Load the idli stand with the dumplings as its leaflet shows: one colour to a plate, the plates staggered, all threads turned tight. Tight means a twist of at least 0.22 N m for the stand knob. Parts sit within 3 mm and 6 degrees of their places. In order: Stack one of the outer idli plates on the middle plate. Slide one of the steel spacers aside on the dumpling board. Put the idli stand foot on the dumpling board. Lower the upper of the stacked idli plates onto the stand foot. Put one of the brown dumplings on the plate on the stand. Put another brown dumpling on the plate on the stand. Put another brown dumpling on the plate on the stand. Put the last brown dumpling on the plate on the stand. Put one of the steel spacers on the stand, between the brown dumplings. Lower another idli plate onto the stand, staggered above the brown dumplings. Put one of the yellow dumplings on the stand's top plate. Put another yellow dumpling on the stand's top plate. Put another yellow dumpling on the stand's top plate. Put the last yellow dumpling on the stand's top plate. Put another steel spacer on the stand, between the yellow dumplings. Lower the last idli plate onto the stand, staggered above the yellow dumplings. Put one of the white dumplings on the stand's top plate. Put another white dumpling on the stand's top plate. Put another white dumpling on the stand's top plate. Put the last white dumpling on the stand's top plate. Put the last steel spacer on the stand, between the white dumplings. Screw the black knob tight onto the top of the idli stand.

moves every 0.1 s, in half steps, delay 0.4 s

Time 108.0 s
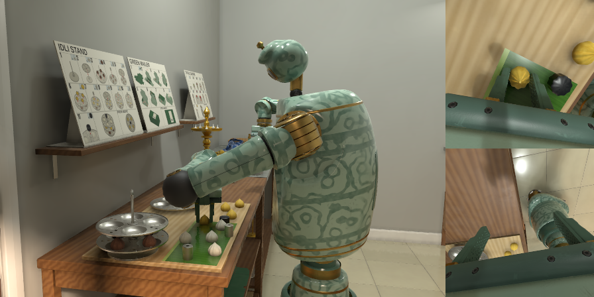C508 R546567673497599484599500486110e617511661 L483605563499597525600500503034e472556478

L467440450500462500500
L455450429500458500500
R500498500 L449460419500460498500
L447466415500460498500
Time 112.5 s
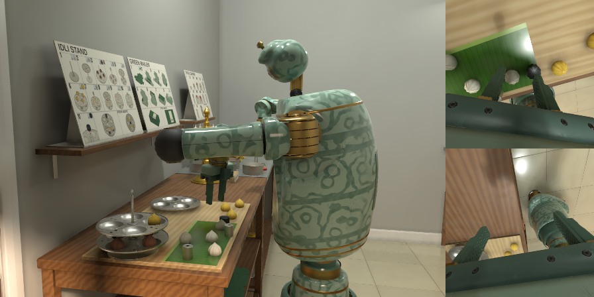C508 R546567673498599484599500486110e616511662 L495589563493600506569500572047e467532498

L513528513
L502510504
hold
hold
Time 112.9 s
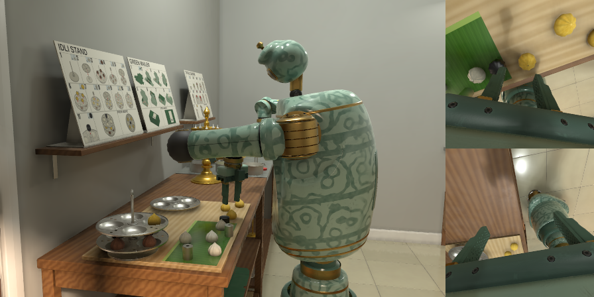C508 R546567674497599484599500486110e616511661 L507594575496600503573501568047e472535512

hold
hold
L498498498
hold
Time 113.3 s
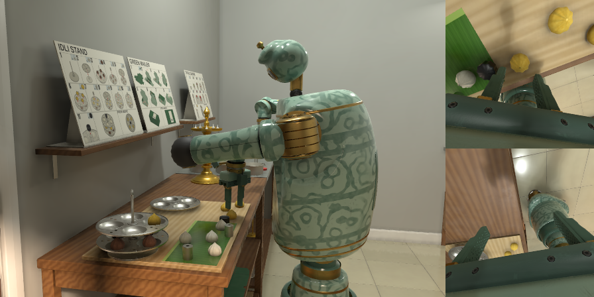C508 R546567673497599484599500486110e616511662 L508598577497600503575500566047e473539514

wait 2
L492518506
L487536513
L491544511
L496538504500500500487
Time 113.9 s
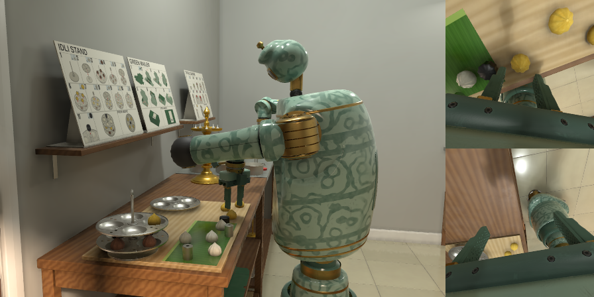C508 R546567673497599484599500486110e616511662 L508597577497600503575500566047e473539513

L500524500
L500510500
hold
R500500500
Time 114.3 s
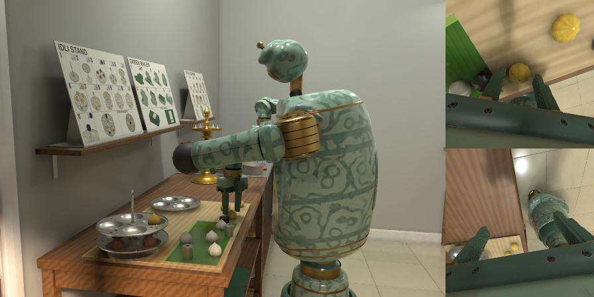C508 R546567674497599484599500486110e616511662 L506605579497600503575500566047e474543514

hold
hold
hold
L500504498
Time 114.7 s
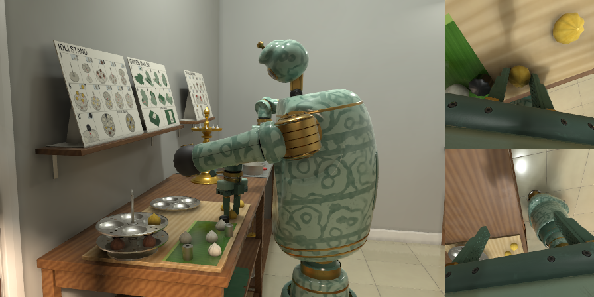C508 R546567673497599484599500486110e616511662 L506606579497600503575500566035e475545514

L500502498
L500498498
L500490498
L500480498
